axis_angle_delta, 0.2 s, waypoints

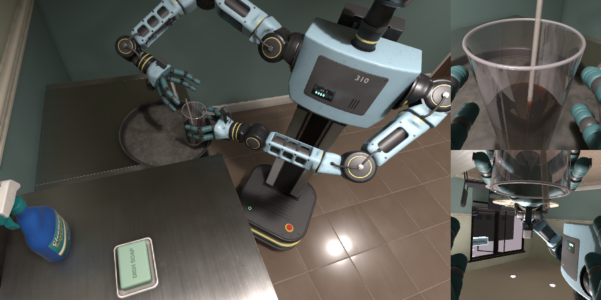R 297 -438 214, 1 92 -38, -100 -2 -6, 111, tips 18 -63 132, 19 64 132, -19 63 132, -19 -63 131. L 294 -391 112, 2 -98 -21, -100 -2 0, 93, tips 19 53 131, 19 -56 131, -19 -51 131, -19 51 132. Camera 850 -74 785, -58 -21 -79, -45 89 10

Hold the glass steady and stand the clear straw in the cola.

right position: 0.6 -3.0 -0.3; rotation: -0.96 -0.19 0.20 12.7; gripper: 11.2; thumb: 0.0 -0.3 -0.1; index: 0.0 0.1 -0.1; middle: 0.0 0.3 -0.1; ring: 0.0 -0.3 -0.1
left position: 0.0 2.3 0.7; gripper: 11.2; thumb: 0.0 1.3 0.0; index: 0.0 -1.1 0.0; middle: 0.0 -1.6 0.0; ring: 0.0 1.7 0.0
